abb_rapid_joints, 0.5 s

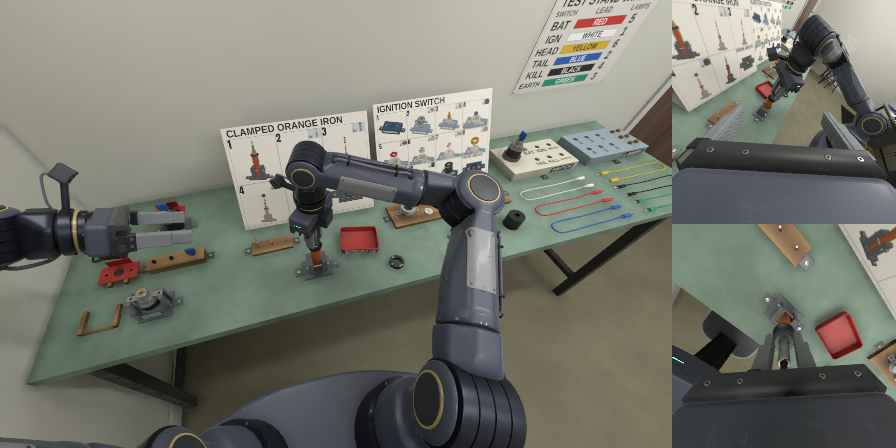R joints 21 69 81 93 -76 100 -161, 465 -58 141, 0 0 -100, 77 -64 0, 27. L joints 22 8 3 106 49 78 92, 417 179 309, 19 -91 -38, -83 -36 44, 110. Torso joints 486. Base. Camera 48 -16 695, 62 -14 -77, -22 -97 0
T_ROB_R: MoveAbsJ [20.5,68.9,81.5,93.4,-76.2,99.7,-160.9], vmax, fine, tool0;
T_ROB_R: g_MoveTo 26.8;
T_ROB_L: MoveAbsJ [22.5,7.9,2.6,105.7,49.1,77.8,91.5], vmax, fine, tool0;
T_ROB_L: g_MoveTo 110.0;
Set_torso [485.9];
Set_base [0.0,0.0,0.0];

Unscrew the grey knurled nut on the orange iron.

T_ROB_R: MoveAbsJ [20.3,67.8,80.1,93.4,-75.1,98.4,-149.5], vmax, fine, tool0;
T_ROB_R: g_MoveTo 33.8;
Set_base [0.0,0.1,0.0];
